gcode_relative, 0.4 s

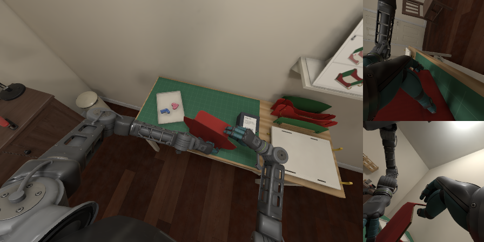R 502 -74 225, 15 90 -42, -10 43 90, 26, tips 15 26 124, 23 67 125, 6 67 125, -10 40 66. L 465 -20 53, 65 -11 -76, 16 99 0, 96, tips 15 12 123, 24 -106 124, 7 -107 125, -10 -40 66. Base. Camera 215 29 771, 39 20 -90, 46 -89 0

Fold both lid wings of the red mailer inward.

T1 G91 G1 X-12.1 Y-41.8 Z4.1 A-4.6 B3.2 C-4.2 S71.6
T1 M100 (thumb) -0.2 -23.3 -0.1
T1 M100 (index) 0.0 23.4 0.0
T1 M100 (middle) 0.1 22.9 0.1
T2 G91 G1 X-30.9 Y21.8 Z17.9 A-1.4 B2.1 C2.8 S75.8
T2 M100 (thumb) -0.1 -13.4 1.2
T2 M100 (index) -0.1 12.0 1.0
T2 M100 (middle) -0.1 12.6 0.6
